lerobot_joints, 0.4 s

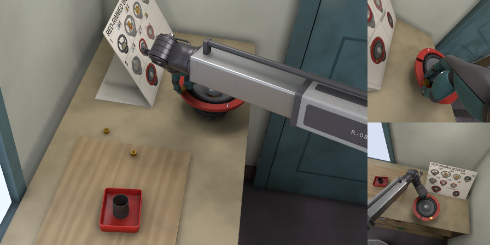R joints 11 85 261 -37 -91 100, 749 -253 114, -1 -1 -100, -34 -94 1, 22, tips 15 29 122, 24 66 123, 6 66 123, -9 31 77, -18 32 68. Torso joints 703. Base. Camera 383 818 1059, 23 -68 -70, -92 -37 7
{"j1.pos": 11.1, "j2.pos": 84.6, "j3.pos": 261.3, "j4.pos": -36.8, "j5.pos": -91.3, "j6.pos": 100.1, "grip.pos": 24, "thumb_x.pos": 14.9, "thumb_y.pos": 28.9, "thumb_z.pos": 121.5, "index_x.pos": 23.8, "index_y.pos": 65.8, "index_z.pos": 123.3, "middle_x.pos": 6.0, "middle_y.pos": 66.2, "middle_z.pos": 123.1, "ring_x.pos": -8.6, "ring_y.pos": 31.1, "ring_z.pos": 76.7, "little_x.pos": -17.7, "little_y.pos": 31.8, "little_z.pos": 68.2, "t1.pos": 703.4, "forward.pos": 0.0, "left.pos": 0.0, "turn_left.pos": 0.0}

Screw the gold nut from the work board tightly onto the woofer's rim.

{"j1.pos": 8.6, "j2.pos": 86.8, "j3.pos": 234.9, "j4.pos": -37.5, "j5.pos": -84.9, "j6.pos": 88.3, "grip.pos": 28, "thumb_x.pos": 14.9, "thumb_y.pos": 27.4, "thumb_z.pos": 122.5, "index_x.pos": 23.8, "index_y.pos": 67.3, "index_z.pos": 123.3, "middle_x.pos": 6.0, "middle_y.pos": 67.7, "middle_z.pos": 123.1, "ring_x.pos": -9.2, "ring_y.pos": 31.4, "ring_z.pos": 77.5, "little_x.pos": -17.5, "little_y.pos": 32.4, "little_z.pos": 69.9, "t1.pos": 703.3, "forward.pos": 0.1, "left.pos": 0.0, "turn_left.pos": 0.0}
